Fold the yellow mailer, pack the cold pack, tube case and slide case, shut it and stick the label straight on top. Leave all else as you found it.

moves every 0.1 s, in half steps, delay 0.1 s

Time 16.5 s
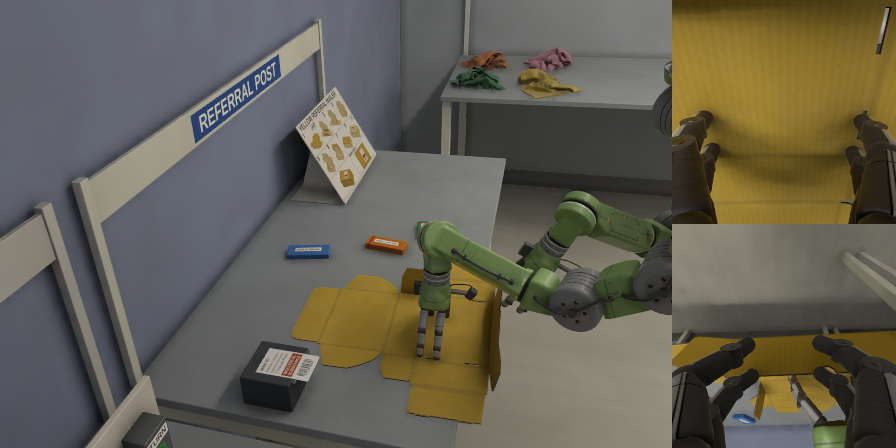C529 R593716551459591513468499405055t518465646i518536647m482538648r482465647e684691563 L542736540498600500470500405126t519576646i518423646m482425646r482575646e604683495

R492486532480554486500 Li500513505m500505502
R486496534478562484500m500498499 Lr500494502
R489498536478564484500 Lt501486504i500514504
R492498539478564484500 Li500514504
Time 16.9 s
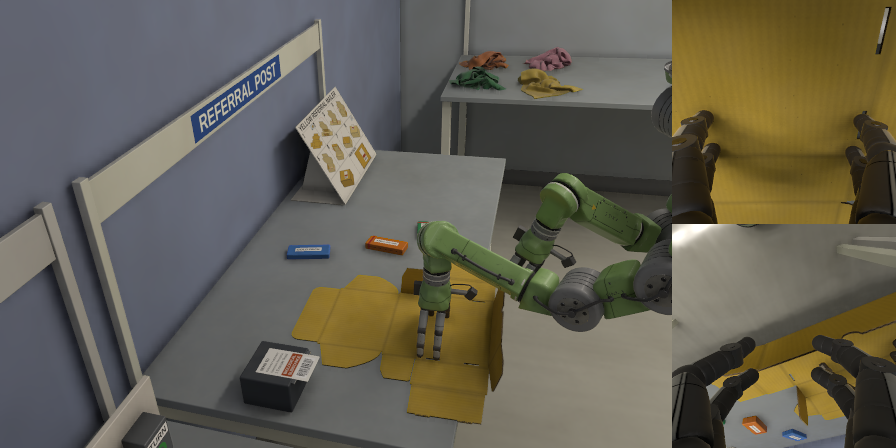C529 R592714558475596512430490429055t518465646i518536647m482535647r482465647e675689560 L542736540498600500470500404126t519576646i518424646m482425646r482575646e604683495

R493500541476564487500e461480499 Lt501486505i500515505
R497502541476564487500e473470503 Lt501485505m500506503r500493503e511516490
R499502540478564486500e480464505 Li500515506e511522490
R504504541478564484500e483466506 Li500516506e511522490
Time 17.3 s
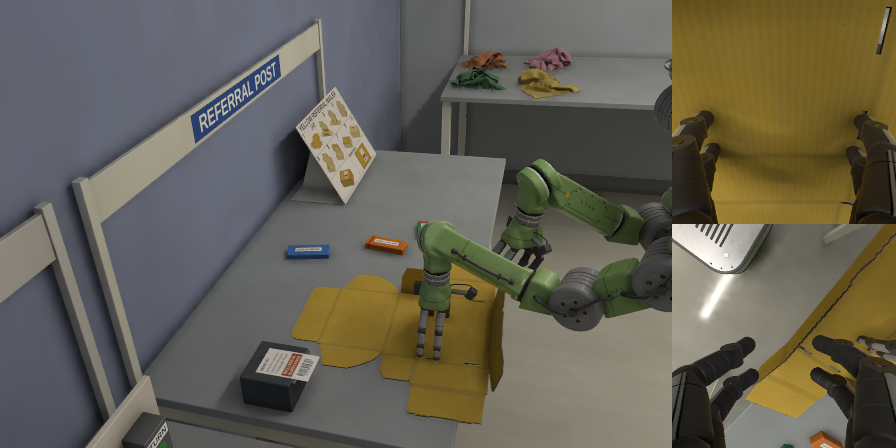C529 R592714567489599503404490473055t518465646i518536647m482535646r482465647e668683560 L542736540498600500470500404126t518576646i518424646m482425647r482575646e604683495

R506504540478560486500e488468508 Lt501484505m500506502e511518490
R508504535481552488500e494472506 Le512518492
R506514530486542490500e494484506 Lt501483505i500517505m500506502r500492503
R491544518492522496500e495508504
